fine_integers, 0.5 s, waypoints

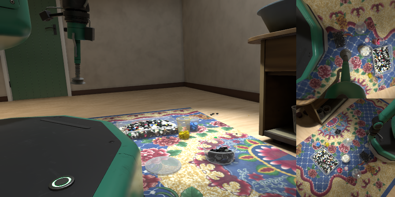R 369 163 320, 2 20 -98, 80 58 13, 40. Camera -2 -359 350, 81 57 -15, 57 -82 -7
36872,16251,31958,-13770,-27326,-2854,4000

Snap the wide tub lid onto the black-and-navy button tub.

42975,11067,28313,-21422,-23325,-2622,4000
